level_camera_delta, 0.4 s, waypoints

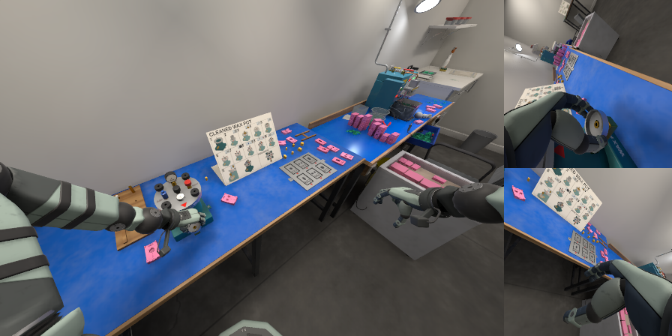R 394 424 275, 1 100 0, -9 0 100, 65, tips 13 1 105, 20 78 106, 6 78 106, -8 34 56. L -217 588 320, -11 98 18, -82 1 -57, 42, tips 12 -12 104, 20 -66 105, 5 -66 105, -8 -36 47. Base. Camera 1501, 0 67 74, 100 0 0

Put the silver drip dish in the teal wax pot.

R501500499500500500501t500500500i500500500m500500500r500500499 L500511500499500502486t501486498i499507499m500508498r500501501 B500500500
